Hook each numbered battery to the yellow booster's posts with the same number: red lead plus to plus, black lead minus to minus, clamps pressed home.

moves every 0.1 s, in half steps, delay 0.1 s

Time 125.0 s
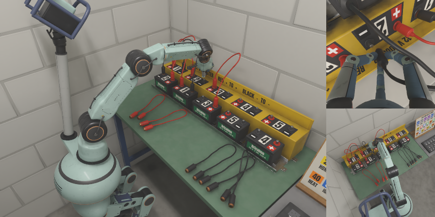C537 R555686578515583555521443580019t500484646i516510646m486508645e468629507

R472500503 B511489500
R469500505 B510490500
R469500505 B510490500
R472498503 B510490500
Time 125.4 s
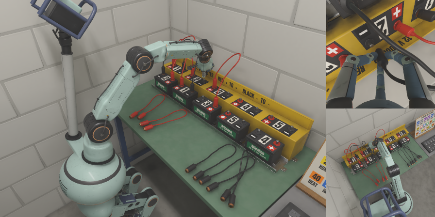C537 R555686578515582555521443580019t500484646i516510646m486508645e469625505

R474500501 B510490500
R476500502 B509491500
R478500502 B507493500
R482498502 B506494500
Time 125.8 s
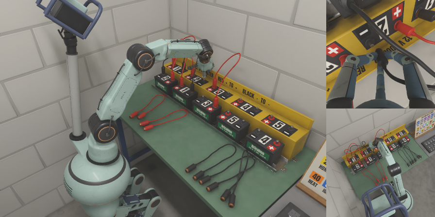C537 R556686578514582555521443580019t500484646i516510646m486508645e471621503

R486500503 B505495500
R494500501
R496500500 B501499500
hold
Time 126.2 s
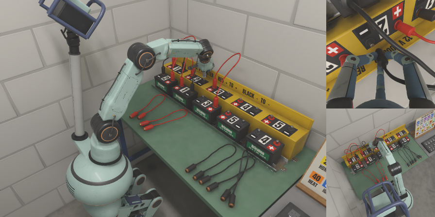C537 R556686578514583555521444580019t500484646i516510646m486508645e471620503

hold
R502500500
hold
hold
R500500500496500502500
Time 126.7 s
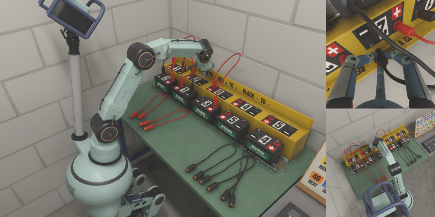C537 R556686578514583555521444580019t500484646i516510646m486508645e471620503

R500498502489500505500
R500498502483500506500
R500498502479498506500
R502498502479500508500
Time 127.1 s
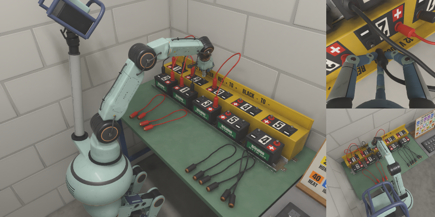C537 R556686578511588547523452585019t500484646i516510646m486508645e474623506

R500498500479500508500
R500498502479500508500
R500498502479500508500
R502500502481500506500
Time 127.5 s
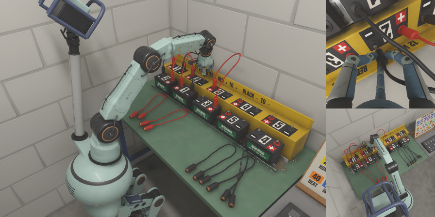C537 R555685578505595530525470592019t500483646i516510646m486508645e479631512

R500500502487500505500
R500498502494500503500
hold
R500500500
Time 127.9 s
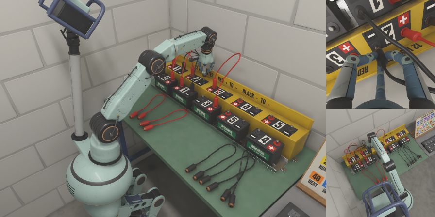C537 R556685578503597524526476593019t500484646i516510646m486508645e482635515

hold
hold
R500510500498500500500
R500520498496500502500
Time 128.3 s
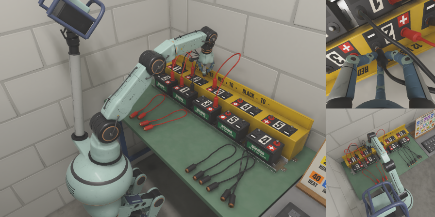C537 R555686578503597524526476594019t500484646i516510646m486508645e482635515

R500520500
R500516500
R500514500
R500514500
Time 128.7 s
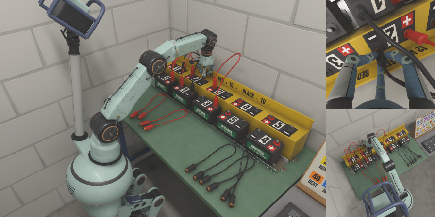C537 R555690578502597523526478594019t500484646i516510646m486508645e482636515

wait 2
Rt500517492i478487486m520489488
R500506500t500519490i475485483m523487485
R500512500t500521488i473484481m525486483
R500518500
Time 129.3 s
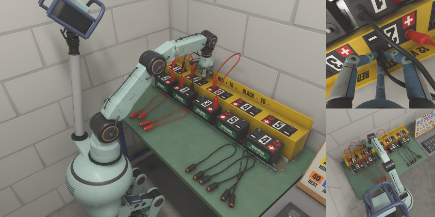C537 R555692578502597523526478594018t500484646i516510646m486508645e482636515

R500522500
R500526500t500520489
R502530500
R502528500
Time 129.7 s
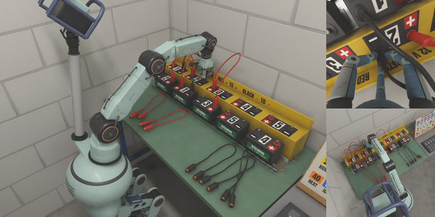C537 R555694578502597523526477594018t500485645i516511646m486509645e482635515

R502526500
R502526500
hold
hold
R502512500t500517491i474483483m523485485
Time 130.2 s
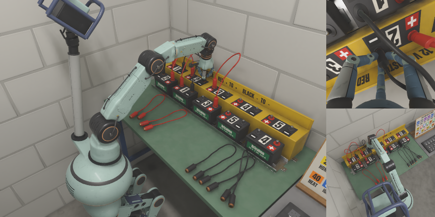C537 R555694578503597523526477594018t500486644i516511646m486510645e482635514

R500500500498500500500t500509495i483488490m515490491
R500494500t500497500i497496498m501498499
R500490498500500500500t500490502i506501501m493503502
R500476498t500490502i506502501m492504502
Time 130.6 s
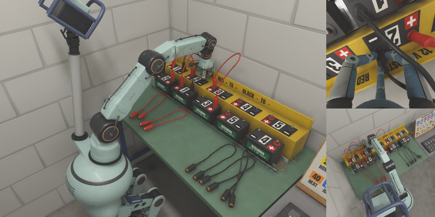C537 R555693578503597523526477594023t500481646i518511646m484509645e482635515

R498458496t500492501i506503500m492505501
R495442485500500498500t500498500m497502500
R491430467500502496500i503502500
R482434432498502496500
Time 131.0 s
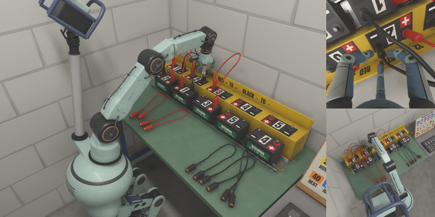C537 R554681574504597523526477594037t500474647i523513647m477513646e479631512

R475446401
R475464383498500498500i499499500
R471482379496500500500i498499500
R448496391494502501500
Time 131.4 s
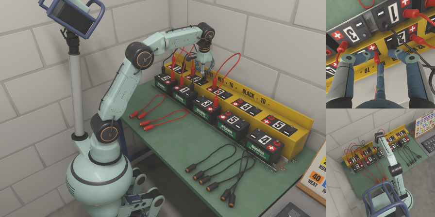C537 R549673550506597522526477594036t500474647i523513647m477513646e467616498

R423506404492506503500t500496500i503502500m497502500
R406516415490512503500i503502500
R403526422489518505500
R405536427487522507500
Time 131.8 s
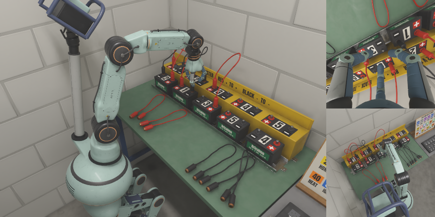C537 R527677528506599515537484592043t500471647i525515647m475515646e446605488

R406546431483526508500
R416556438479532512500
R429564445474534516500
R446570457470534519500
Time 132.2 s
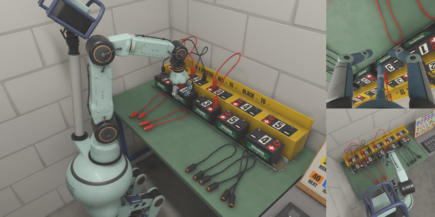C537 R511688516501600501555499583043t500470647i526515647m475515646e433602482

R457572466470534523500
R466570473471532525500
R474566477476530524500
R483554486480524520500
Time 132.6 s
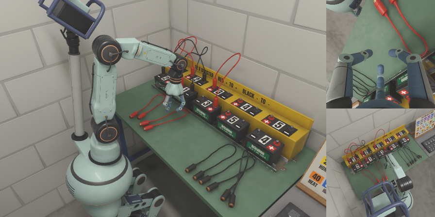C537 R502703509481597483572525565043t500470647i526515647m475515646e443604487

R491540491487518515500
R496522496493510507500
hold
hold
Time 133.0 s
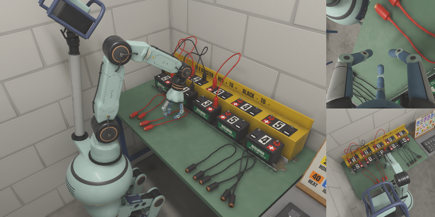C537 R501709507473594479575535557043t500470647i526515647m475515646e449606490

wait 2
B500499500
B499496500
B498492500
B497487500
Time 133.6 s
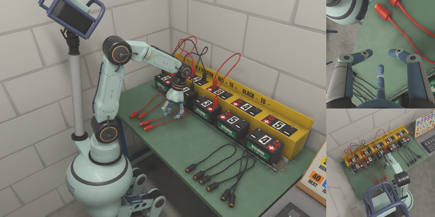C537 R501708507473594479575534557043t500470647i526515647m475515646e450606488

B497483500
B496479500
B495476500
B494473499
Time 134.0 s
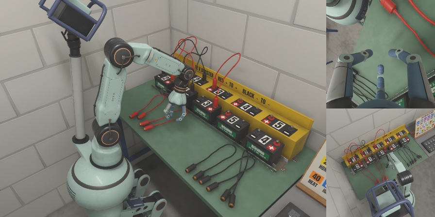C537 R505708499473594479575534557043t500470647i526515647m475515646e454606480

B494470499
B494467500
B493465500
B493464500
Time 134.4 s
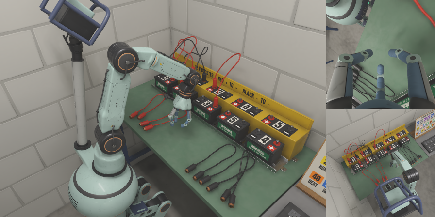C537 R511708487473594479575534557043t500470647i526515647m475515646e460606467

B492463499
B492462499
B493463500
B493464500
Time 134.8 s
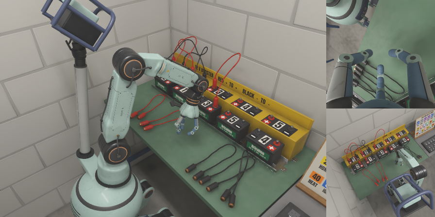C537 R518708471473594479575534557043t500470647i526515647m475515646e467606452

B493465500
B493466499
B494469499
B494471500
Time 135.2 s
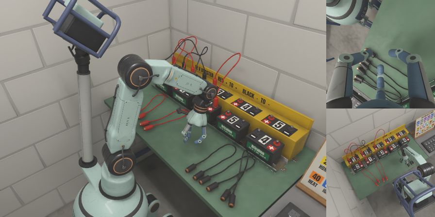C537 R525708457473594479575534556043t500470647i526515647m475515646e474606438

B495474500
B495477500
B496481500
B497485500
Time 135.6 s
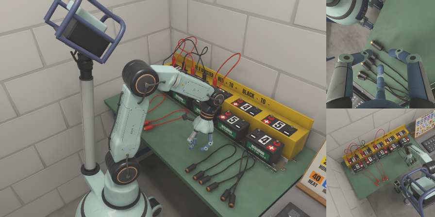C537 R530708447473594479575534556043t500470647i526515647m475515646e479606428

B498490500
B499494500
hold
hold
